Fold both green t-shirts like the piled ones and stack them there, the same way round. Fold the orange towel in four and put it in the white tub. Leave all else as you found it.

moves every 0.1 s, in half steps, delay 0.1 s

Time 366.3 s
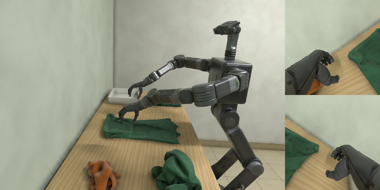C516 R492624657476597495403476500049t515515625i521579625m504579625r487580621l472582610e584558707 L486624540476597508596525490050t515485624i521421625m504420625r487420622l472419609e572563478

R572490531507478487500 L566492462494522487500
R572492531506476489500 L569492461493522489500
R572492531506476489500 L569492461493524489500
R572492531507478487500 L568492462493524489500
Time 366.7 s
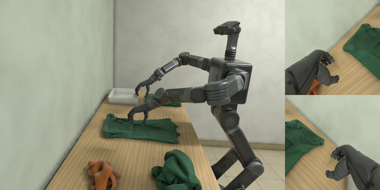C516 R507623664485599495403484483049t515515625i521579625m504579625r487580621l472582610e596553715 L501623532485599506595516474050t515485624i521421625m504420625r487420622l472419609e582558468

R566492529507478487500 L563492465493522489500
R542494519 L541494478
L515498493497504497500
R502500501
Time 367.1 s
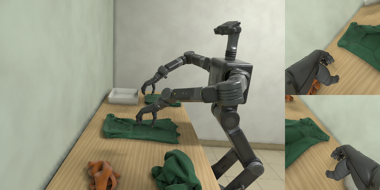C516 R519621668491600497405491471049t515515625i521579625m504579625r487580621l472582610e606550720 L512622526491600504592509462050t515485624i521421625m504420625r487420622l472419609e592555462

hold
hold
R503498499500498500500
B500500499
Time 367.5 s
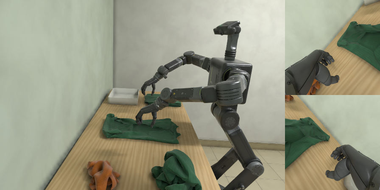C516 R518622669492600497405491471049t515515625i521579625m504579625r487580621l472582610e607550720 L511622526492600503592508462050t515485624i521421625m504420625r487420622l472419609e592555462

B498504492
R500498500 B496511478
B493519462
B491526449
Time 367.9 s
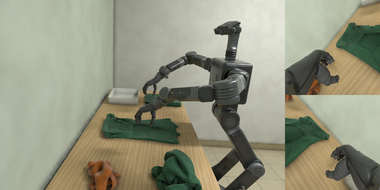C516 R523622672492600497404491474049t515515625i521579625m504579625r487580621l472582610e611550719 L510622530492600503590508457050t515485624i521421625m504420625r487420622l472419609e589555461

L503498492502500501500 B489532440
B488535433
B488536430
B489535431
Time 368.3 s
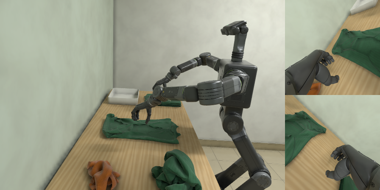C516 R542621675491600499401491490049t515515625i521579625m504579625r487580621l472582610e638550708 L505622538493600505582509444050t515485624i521421625m504420625r487420622l472419609e571555458

L499500502 B489533436
B490529443
B492523455
B495516468
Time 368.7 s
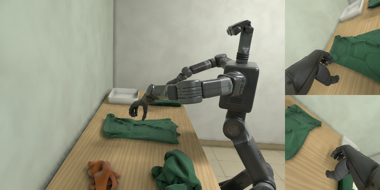C516 R566621677491600501401491512049t515515625i521579625m504579625r487580621l472582610e665550691 L501622551494600507568509427050t515485624i521421625m504420625r487420622l472419609e550555459

B497508484
hold
hold
hold
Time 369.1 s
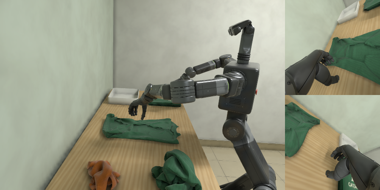C516 R571622678491600501402491516049t515515625i521579625m504579625r487580621l472582610e673550685 L500622553494600507565509425050t515485624i521421625m504420625r487420622l472419609e544555460

hold
hold
R496500456t500499500i500501500m500501500r500501500 L491504501500502500500t500501500i500499500r500499500l500499500
R491504416501498498500t500498500l500501499 L480510510498506499500t500502500m500499500l500498500
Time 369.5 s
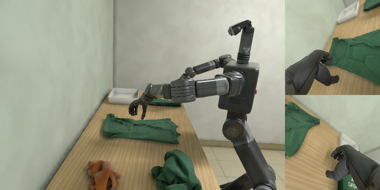C516 R571622677491600501402491516049t515515625i521579625m504579625r487580621l472582610e673550685 L500622554494600507565509424050t515485624i521421625m504420625r487420622l472419609e544555460

R489508399501496498500 L474514514498506499500
R488506401501496498500i500502500m500502500r500502500l500502500 L472516513498506499500i500498500m500498500r500499500
R489506399498496499500t500499500m500501500e444502497 L475516512498506499500i500499500r500499500
R490506397498496499500t500499500m500502500r500502500 L475514512497506497500t500502500i500498500r500498500l500499500e483498530
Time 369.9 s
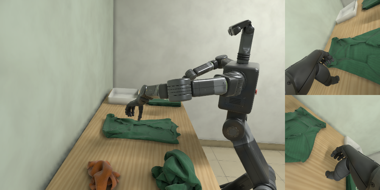C516 R568623657493600501401492513053t515513625i521581625m504581625r487581621l472584609e665552685 L495626557495600506562507421053t515487624i521419625m504419625r487419622l472417609e541555465

R491506399i500501500m500501500 L475512510499506497500m500499500
R489504399501496498500t500498500i500501500r500501500l501501500 L475508512498506499500m500499500r500498500l500498500
R490508401m500501500 L476516513498506499500
R488506401501496498500i500502500r500501500l500501500 L476514515498506499500t501501500i500499500m500499500
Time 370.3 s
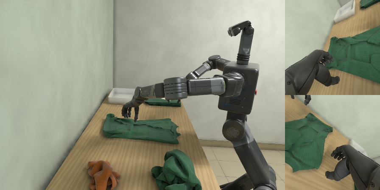C516 R565625635494600501401493511055t515512625i521582625m504582625r487583621l472585609e651553684 L489629559497600504558505419055t514488624i521418625m504418625r487417622l472415609e538556471

R490506401499496497500i500501500m500501500r500501500l500501500 L475514510498506499500m500499500r500499500
R491506399t500499500i500502500m500502500r500502500e409512464 L476512513498506499500t500502500i500498500m500498500r500499500l500499500
R491506399498496499500i500501500e408510455 L476512513498506499500
R490506401500496500500t500498500l500501500 L476512513498506499500t500502500r500499500
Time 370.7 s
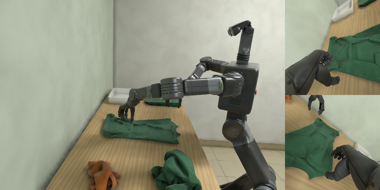C516 R563627617495600501401495509057t515511625i521583625m504583625r487584621l472586609e632556678 L484632562498600503555503416057t515489624i521417625m504417625r487416622l472414609e535557477

R490508401501496498500i500501500m500501500 L476514513498506499500m500499500r500499500l501499500
R491506399t500498500m500501500r500501500l500502500 L476514513498506499500i500499500m500499500r500498500
R490506401498496499500i500501500l500501500e421516430 L476512513498506499500t500501500
R491508404498496499500 L478512514498506499500m500499500
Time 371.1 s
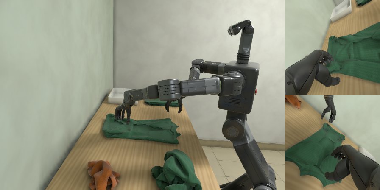C516 R560629593496600501400496506061t515509625i521584625m504585625r487585621l472588609e614560666 L478636565500600501550501414060t515491624i521416625m504415625r487415622l473413609e533561483

R494522421 L483516511498506499500
R497536437 L490520509497506501500
R499544449500500500500 L492520510499506502500
R499546449e470536447 L492520510499506502500
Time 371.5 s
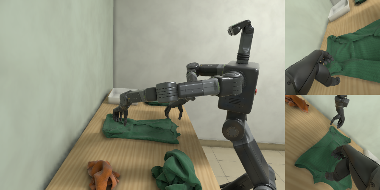C516 R558634577497600500400497505061t515508625i521585625m504585625r487585621l472588609e601566653 L474640567500600500546500411061t515491624i521415625m504415625r487414622l473413609e532565489

R497546448 L493520508500506500500
R496544446500500500500 L494520506500506500500
R498546446 L493520508500506500500
R498544446e490552450 L493520508500508500500
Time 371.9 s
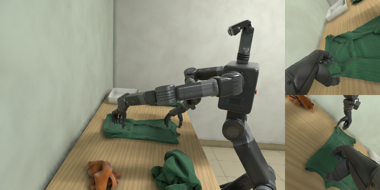C516 R557645566497600501400497505061t515508625i521585625m504585625r487585621l472588609e596574642 L472645568500600500542500409061t515491624i521415625m504415625r487414622l473413609e532570493

R497544448e504572453 L492520510502508501500
R498544453e515582458 L495522509499506502500
R500536470e518564472 L498522506
R503530491e517542489 L499524502
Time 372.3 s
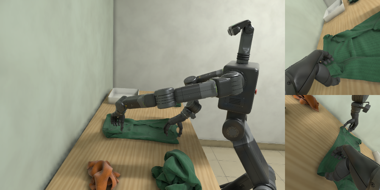C516 R556654555498600501400497505061t515508625i521585625m504585625r487585621l472588609e596588631 L470650570500600500538500407061t515491624i521415625m504415625r487414622l473413609e532575499

R503524499e516532497 L502526501
R503524503e515530499 L504528499
R502518501e515526499 L502522501
R502516501e515524499 L502516501
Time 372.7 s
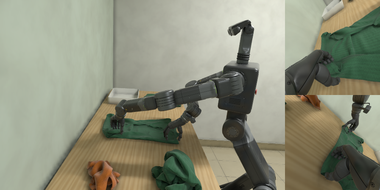C516 R556660555497600501400497505061t515508625i521585625m504585625r487585621l472588609e599596630 L470656570500600500538500407061t515491624i521415625m504415625r487414622l473413609e533579501

R502514501500500500500e515524499 L504512501
R504512501e513522498 L504512499
R504506501e509514499
L502500501
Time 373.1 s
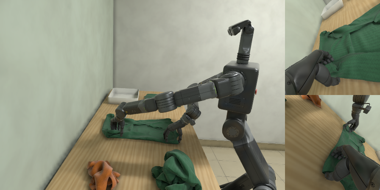C516 R556663555497600501400497505061t515508625i521585625m504585625r487585621l472588609e602601629 L470659570500600500538500408061t515491624i521415625m504415625r487414622l473413609e534581503

hold
Rt500502500i500498500m500498500r500498500l500498500 Lt500497500i500502500m500503500r500503500l500502500
Rt500503500m500499500r500494500l500493500 Lt500495500i500503500m500501500r500506500l500506500
Rt501511500i500494500m500497500 Lt500498500i500502500m500502500r500502500l500501500
Rt500501500i500499500m500499500r500498500l500499500 Lt500494500i500503500m500502500r500505500l500504500
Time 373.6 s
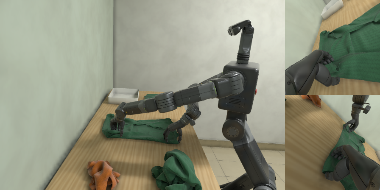C516 R556663555497600501400497505060t515509625i521584625m504584625r487585621l472586610e603602630 L470660570500600500538500408060t515490624i521416625m504416625r487415622l473414609e534582503

Rt500508499i500495500m500496500r500496500l500497500 Lt500498500i500503500m500503500r500502500l500501500
Rt501516497i500490499m500493499r500495500l500495500 Lt500497500i500502500m500501500r500505500l500505500
Rt502525495i499485498m500490498 Lt500490499i500506500m500503500r500505500l500504500
Rt502528493i499482497m500489498r500494500l500495500 Lt500498500i500503500m500505500r500503500l500502500
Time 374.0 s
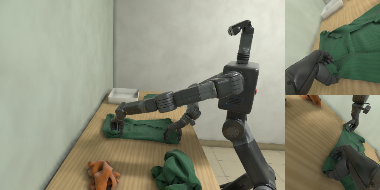C516 R556663555497600501400497505045t515519624i521578625m504580625r487578621l472579610e603602630 L470660570500600500538500408052t515486624i521420625m504418625r487420622l473419609e534581503

Rt501514496i500489498m500491499r500493500l500494500 Lt500491499i500505500m500503500r500504500l500503500
Rt500501500i500495500m500494500r500491500l500492500 Lt501483497i499510499m500507499r500505500l500505500
Rt499494503r500493500l500493500 Lt502478495i499513498m500507499
Rt499491503i500502501m500500501r500498500l500498500 Li500511498m500507499r500505500l500505500
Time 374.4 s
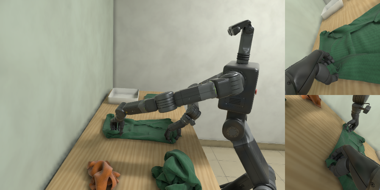C516 R556663555497600501400497505011t517541619i521564623m504569624r487570621l472572610e603602630 L470659570500600500538500408036t515476624i521426625m504423625r487425622l473423609e534581503

Rt499487503i500507501m500504501r500504500l500504500 Lt500494499i500506499m500506500r500507500l500506500
Rt499484503i501510501m500506501r500508500l500508500 Lt499503502i500501500r500507500l500506500
Ri501509501m500505501 Lt499507503i500499501r500506500l500506500
Ri500507501 Lt499506502r500505500l500504500
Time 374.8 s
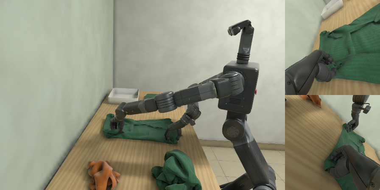C516 R556663555497600501400497505028t515527623i521569625m504571625r487571622l472573610e603602630 L470659570500600500538500408013t516461621i521437624m504431624r487432622l473430609e534581503

Ri500504501 Lt499505502l500503500
Lt500504501l500502500
Rt500502500i500498500m500498500r500497500l500499500 Lt500503501i500499501
Rt500505500m500499500r500495500l500495500 Lt500504501i500498501r500499500l500499500
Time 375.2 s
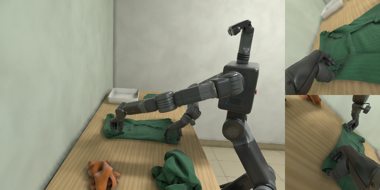C516 R556663555497600501400497505040t515520624i521576626m504574625r487574622l472576610e603602630 L470659570500600500538500408020t515469623i521435625m504432624r487436622l473435610e534581503

Rt501513498i500494499m500497499 Lt500506501i500496501m500498501r500495500l500494500
Rt501519496i500491498m500496499r500496500l501495500 Lt500507501i500495500m500497501r500492500l500492500
Rt501515496m500495499r500497500l501497500 Lt500506500l500493500
Rt500505499m500497500r500497500l500497500 Li500497500
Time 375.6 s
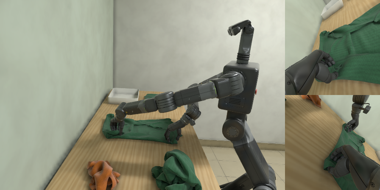C516 R556663555497600501400497505020t516534622i521568624m504570624r487569622l472571610e603602630 L470660570500600500538500408030t515475625i521431625m504430625r487431622l473429610e534581503

Rt500497501i500499500m500498500r500496500l500496500
Rt500494502i500501501
Lt500498500i500503500m500502500r500502500l500502500
Rt500496502m500500501r501500500 Lt500493499i500504499m500502499r500506500l500506500
